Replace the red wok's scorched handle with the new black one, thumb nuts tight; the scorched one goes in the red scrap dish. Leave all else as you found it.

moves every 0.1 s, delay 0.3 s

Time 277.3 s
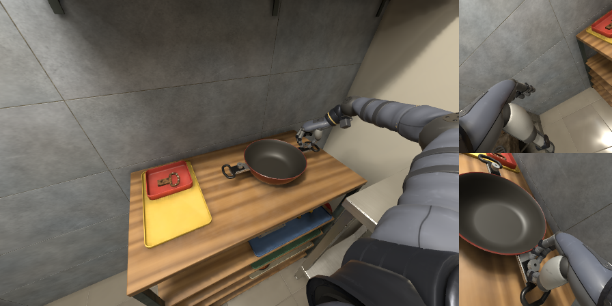C540 R584609397500600500410500544016t514532624i523562625m505564625r490543556l478542551e606544313 L365569244500600500545500411096t515512623i521394624m504394625r487393622l472396602e376581171 E473539

R500501500500536500500t502514496e517509477
R499501501500536500500e510499484
R499500501501535500500t503513496e500475493
R500500501500533500500t503514496
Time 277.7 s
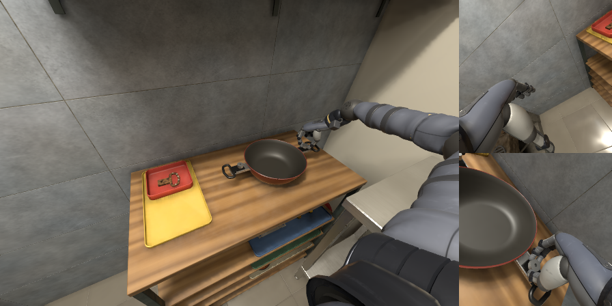C540 R584609397500600499438500578016t513532623i523561625m506564625r490543556l478542551e615547303 L365569244500600500545500411096t515512623i521394624m504394625r487393622l472396602e376581171 E473539

R500500500500532500500t503515496i499496499
R499500500500531500500t502510497i499498499m501494498
R499500500499533500500i499497499e481478512
R499501500499538500500t502511497i499496499m500492497e491501512
